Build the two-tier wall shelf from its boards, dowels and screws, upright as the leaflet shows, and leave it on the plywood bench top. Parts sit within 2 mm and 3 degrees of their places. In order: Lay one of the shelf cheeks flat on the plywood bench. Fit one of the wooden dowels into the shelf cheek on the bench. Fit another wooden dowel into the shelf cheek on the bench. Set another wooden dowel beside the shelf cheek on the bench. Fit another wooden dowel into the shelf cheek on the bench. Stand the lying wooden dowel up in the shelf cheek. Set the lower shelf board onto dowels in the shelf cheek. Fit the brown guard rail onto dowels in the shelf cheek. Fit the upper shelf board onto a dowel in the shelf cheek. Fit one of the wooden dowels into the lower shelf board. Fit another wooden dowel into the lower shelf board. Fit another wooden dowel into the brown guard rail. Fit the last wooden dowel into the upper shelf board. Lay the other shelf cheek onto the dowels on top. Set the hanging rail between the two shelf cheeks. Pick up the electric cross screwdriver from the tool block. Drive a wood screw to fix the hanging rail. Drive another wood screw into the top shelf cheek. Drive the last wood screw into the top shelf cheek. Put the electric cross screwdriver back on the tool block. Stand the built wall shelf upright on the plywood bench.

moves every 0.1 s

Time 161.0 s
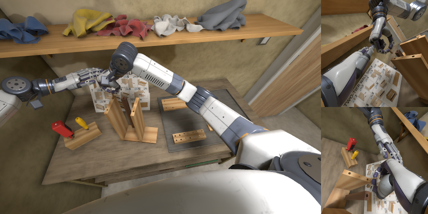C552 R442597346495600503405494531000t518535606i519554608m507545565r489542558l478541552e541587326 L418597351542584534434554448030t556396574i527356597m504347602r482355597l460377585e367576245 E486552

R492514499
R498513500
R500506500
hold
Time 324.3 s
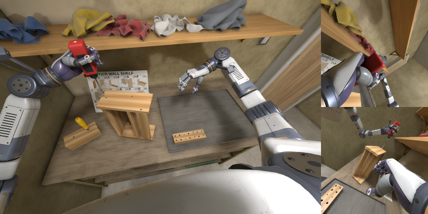C552 R536608362468590471410461479061t515509625i521585625m504585625r487585622l473587609e599592310 L446550343599487500501510401000t518460619i520447620m506457618r488458611l472439610e381601249 E486552

L500503500
hold
hold
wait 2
R498501497498503501500t500504500i500494500m500494500r500494500l500493500 L500503500
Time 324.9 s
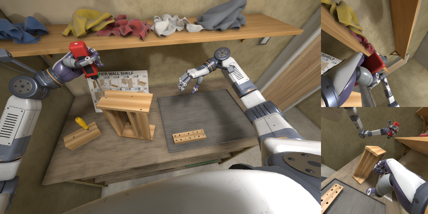C552 R536608362468590471410461479061t515509625i521585625m504585625r487585622l473587609e599592310 L446551343599487500501510401000t518460619i520447620m506457618r488458611l472439610e382602249 E486552

R495502494496506502500t500510500i500488500m500488500r500489500l500489500 L500507500
R492504491493510504500t500510500l500495500 L501510499
R490504489491514505500t500503500i500495500m500495500l500495500 L501509499
R489505487489515505500t500503500i500498500m500498500 L501508499
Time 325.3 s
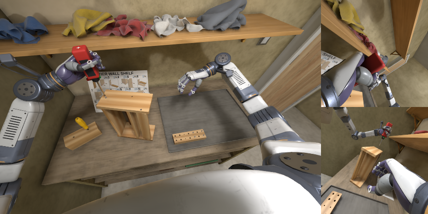C552 R533609359460586468410456495041t515518625i521574626m504574625r487575622l473579609e602596305 L446554343599487500501510401000t518460619i520447620m506457618r488458611l472439610e383604248 E486552

R488506487489515504500t500508498i500495499m500498499l500497500 L500509500
R486507489489515504500t500501499i500499500m500499500 L500510501
R485508491490515504500t500500499i500501500 L499511502
R484508491490515504500t500498500 L499511503
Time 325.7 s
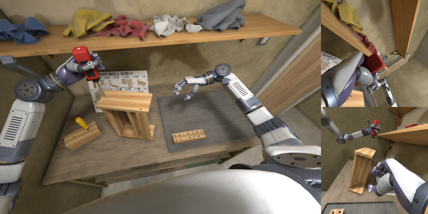C552 R527611354448578466415452521037t515521624i521572625m504573625r487575622l472576609e606600297 L446555343599488500502512401000t519460619i521447620m506457618r488458611l473439610e382605249 E486552

R484509491489515504500 L499511503
R484509491489515504500t500500501
R484510492489515504500 L499512502
R483511492489515503500e509505479
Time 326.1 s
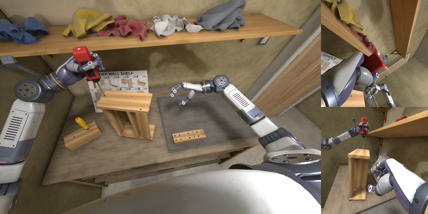C552 R520614350436570467425453546038t515520624i521573625m504573625r487575622l472576609e609604288 L446555343599489500502512401000t519460619i521447620m506457618r489458611l473439610e382605248 E486552

R483511493489516503500e508504480
R483512493490515504500e507504481 L498512503
R483513492490515504500e505505481
R483513491490515504500e505505482
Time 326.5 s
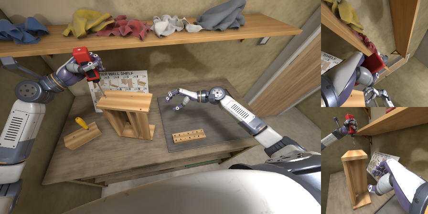C552 R514618347427562471437457565038t515520625i521573625m504573625r487575622l472576609e612606280 L446555343599489500502512401000t519460619i521447620m506457618r489458611l473439610e383605248 E486552

R484513491490515505500e504504482 L498512503
R485515491489515505500
R486515490489515506500
R487516489490514507500 L498512503
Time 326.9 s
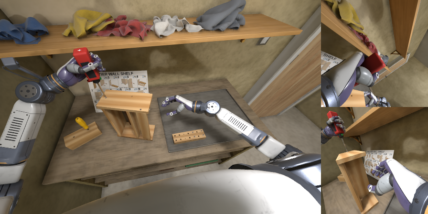C552 R507624342417552480459466584038t515520625i521573625m504573625r487575622l472576609e614607273 L446556343599489500502512401000t519460619i521447620m506457618r489458611l473439610e383605248 E486552

R487516488490514507500
R489517488490514507500
R491516487491513509500 L499512503
R492517486491512510500
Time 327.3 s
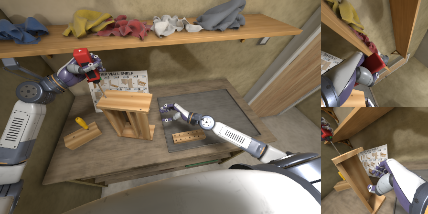C552 R503630336409540491480475595038t515520625i521573625m504573625r487575622l472576609e614609266 L446556343599489501502512401000t519460619i521447620m506457618r489458611l473439610e383605248 E486552

R493517485491512510500
R494517484490512511500 L498512503
R495517483490511511500
R498518482490511512500 L498512502
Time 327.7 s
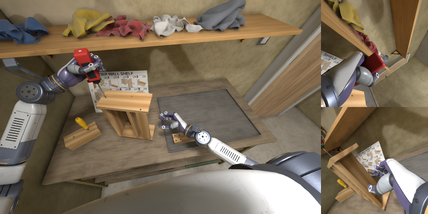C552 R500636329403524503499487599038t515520625i521573625m504573625r487575622l472576609e605619248 L446557343599489501502512401000t519460619i521447620m506457618r489458611l473439610e383605248 E486552

R498517483491510512500
R492516486492509511500 L498512502
R483512492495507508500 L498512503
R479508498497504505500 L499512504
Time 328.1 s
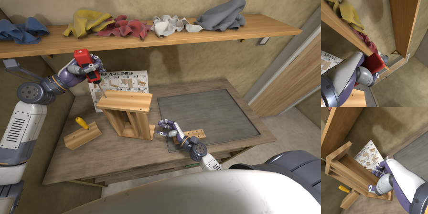C552 R498641324401510513513498599038t515520625i521573625m504573625r487575622l472576609e583627224 L446557343599489501502513401000t519460619i521447620m506457618r489458611l473439610e383606248 E486552

R479505502
R486502504 L499513503
hold
hold
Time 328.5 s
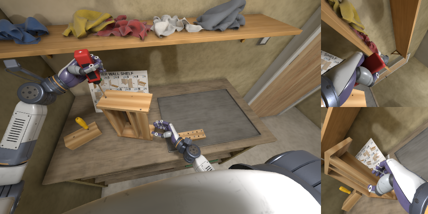C552 R492642324401508514514499599038t515520625i521573625m504573625r487575622l472576609e578629224 L446557343599489501502512401000t519460619i521447620m506457618r489458611l473439610e383606248 E486552

L498513503
hold
L498513503
hold
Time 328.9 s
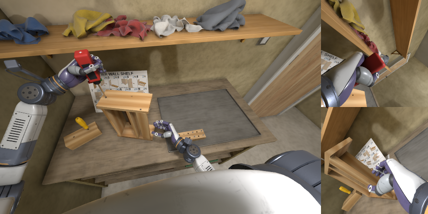C552 R492642324401508514514499599038t515520625i521573625m504573625r487575622l472576609e579629225 L446558343599489501502512401000t519460619i521447620m506457618r489458611l473439610e383606247 E486552

L499513503
hold
L498513503
L498514503497502498500
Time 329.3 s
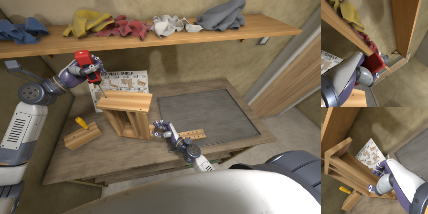C552 R492642324401508514514499599038t515520625i521573625m504573625r487575622l472576609e579629225 L446558343599489501502512401000t519460619i521447620m506457618r489458611l473439610e383606247 E486552

hold
hold
R498501502 L498514503
hold
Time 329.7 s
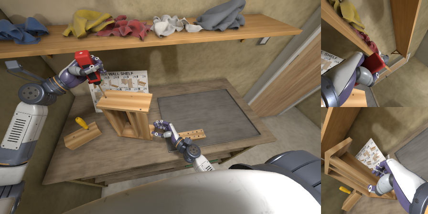C552 R492642324401508514514499599038t515520625i521573625m504573625r487575622l472576609e578629225 L446558343599489501502512401000t519460619i521447620m506457618r489458611l473439610e383606247 E486552

hold
hold
hold
hold
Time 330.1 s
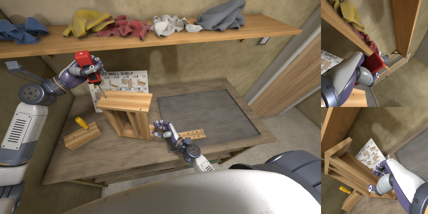C552 R492642324401508514514499599038t515520625i521573625m504573625r487575622l472576609e579629225 L446558343599489501502512401000t519460619i521447620m506457618r489458611l473439610e383606247 E486552

hold
hold
hold
hold
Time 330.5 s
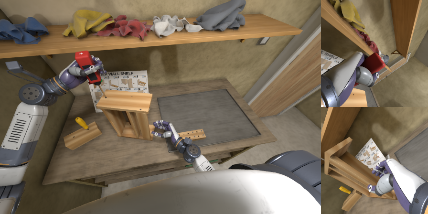C552 R492642324401508514514499599038t515520625i521573625m504573625r487575622l472576609e579629225 L446559343599489501502512401000t519460619i521447620m506457618r489458611l473439610e384607247 E486552

hold
hold
hold
hold
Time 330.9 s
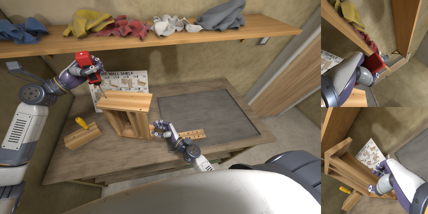C552 R492642324401508514514499599038t515520625i521573625m504573625r487575622l472576609e579629225 L446559343599489501502512401000t519460619i521447620m506457618r489458611l473439610e384607247 E486552

hold
hold
hold
hold
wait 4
